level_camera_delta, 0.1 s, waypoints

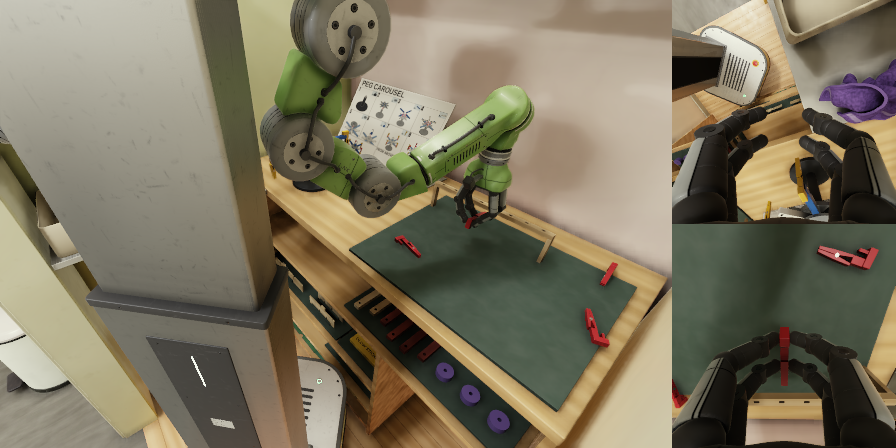R 334 452 638, 0 100 0, -65 0 76, 8, tips 18 -11 147, 18 13 147, -18 11 146, -18 -11 146. L -321 400 830, 5 100 2, -26 0 97, 39, tips 18 27 147, 18 -27 146, -18 -27 147, -18 27 146. Base. Camera 558, 0 60 80, 100 0 0

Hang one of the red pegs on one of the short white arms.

R496511505499503500492t500502498i500496499m500497499r500503499 L501500500500500500501t500501499i500500500m500500500r500500500 B500500500
